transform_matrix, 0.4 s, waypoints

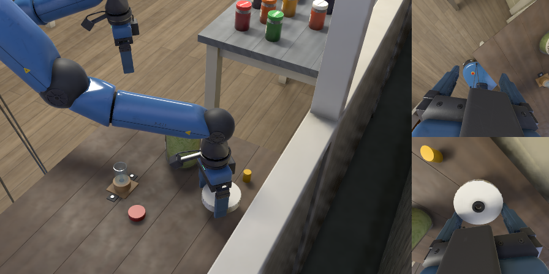R 568 -370 46, 0 0 -100, 6 -100 0, 90. L 452 93 167, 7 -1 -100, -7 -100 1, 94. Base. Camera 298 -1091 916, 24 71 -66, 96 -29 3
right matrix: 0.998 0.059 0.002 0.568 0.059 -0.998 -0.001 -0.370 0.002 0.001 -1.000 0.046; gripper: 0.090
left matrix: 0.995 -0.070 0.070 0.452 -0.069 -0.998 -0.010 0.093 0.070 0.005 -0.998 0.167; gripper: 0.094
base: 0.000 0.000 0.000

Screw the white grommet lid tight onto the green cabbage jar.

right matrix: 0.743 0.669 -0.003 0.575 0.669 -0.743 -0.005 -0.358 -0.006 0.002 -1.000 0.130; gripper: 0.084
left matrix: 0.927 -0.260 0.271 0.462 -0.249 -0.966 -0.074 0.046 0.281 0.002 -0.960 0.137
